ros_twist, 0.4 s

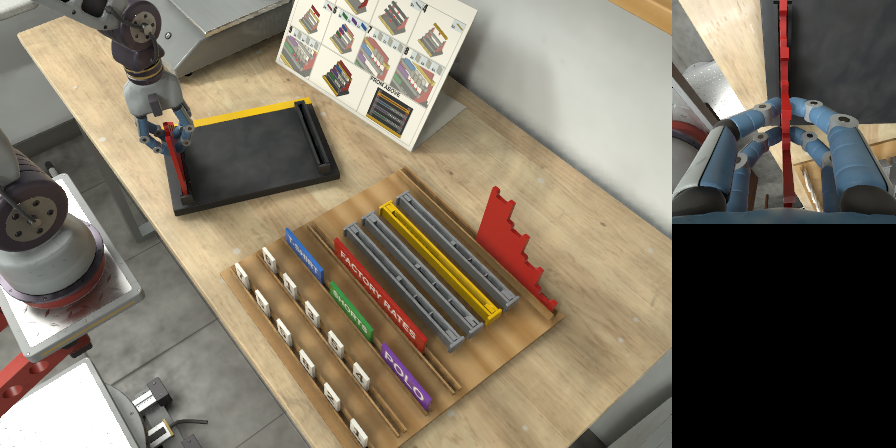R 556 48 126, 2 -4 -100, 94 -33 3, 1, tips 19 -7 146, 18 11 146, -18 10 146, -18 -8 146. Base. Camera 332 -745 900, 36 47 -80, 79 -61 0

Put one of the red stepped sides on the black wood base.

twist: {linear: {x: 0.001, y: 0.003, z: -0.008}, angular: {x: -0.01, y: 0.00, z: 0.00}}
gripper: {position: 0.000}
thumb: {thumb_x: 0.000, thumb_y: 0.000, thumb_z: 0.000}
index: {index_x: 0.000, index_y: 0.000, index_z: 0.000}
middle: {middle_x: 0.000, middle_y: 0.000, middle_z: 0.000}
ring: {ring_x: 0.000, ring_y: 0.000, ring_z: 0.000}
cmd_vel: {linear: {x: 0.000, y: 0.000}, angular: {z: 0.000}}
